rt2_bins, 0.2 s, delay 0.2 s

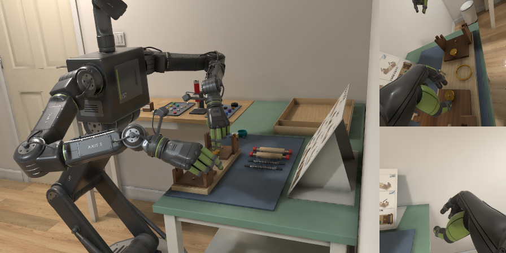R 562 -341 175, 55 46 -70, 82 -44 36, 19, tips 15 23 124, 16 71 126, 7 44 74, -10 40 66, -22 39 59. L 418 39 82, 0 0 -100, -51 86 0, 35, tips 15 -22 124, 24 -72 126, 6 -72 125, -10 -40 66, -21 -39 59. Base. Camera 927 -1214 608, -41 85 -31, 91 41 -9

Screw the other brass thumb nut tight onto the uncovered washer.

0 128 128 128 128 128 128 205 128 128 128 128 128 128 128 128 128 128 128 128 128 128 128 128 129 118 128 128 128 163 128 128 128 128 128 128 128 128 128 128 128 128 128 128 128 128 128 128
